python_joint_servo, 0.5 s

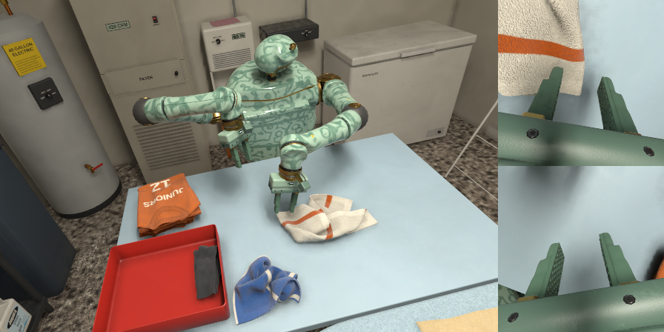R joints 145 51 -99 123 -101 104 -1, 465 -185 987, 18 9 -98, 63 -77 5, 41. L joints 113 -1 -88 66 120 -95 95, 610 -90 872, 13 -22 -97, -2 -98 22, 40. Torso joints 153. Base. Camera 1304 -243 1584, -80 7 -60, 18 98 -12
right.servo_j([2.526, 0.890, -1.723, 2.146, -1.767, 1.819, -0.016])
right.gripper.move(0.041)
left.servo_j([1.964, -0.016, -1.527, 1.148, 2.087, -1.660, 1.660])
left.gripper.move(0.040)
torso.move(0.153)
base.move(0.000, 0.000, 0.000)

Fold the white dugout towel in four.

right.servo_j([2.484, 0.762, -1.710, 2.092, -1.751, 1.803, -0.032])
left.servo_j([1.979, 0.046, -1.478, 1.153, 2.168, -1.809, 1.375])
